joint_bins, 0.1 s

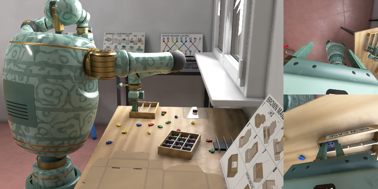R joints 101 39 -110 115 -124 85 -58, 437 -154 21, -1 0 -100, 93 37 -1, 25. L joints 125 46 -93 103 153 -124 102, 488 219 283, 0 0 -100, 0 -100 0, 110. Torso joints 241. Base. Camera -831 -987 574, 81 51 -29, 53 -85 -1

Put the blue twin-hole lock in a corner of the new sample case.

128 128 128 127 128 128 128 93 128 128 128 128 128 128 128 255 128 128 128 128
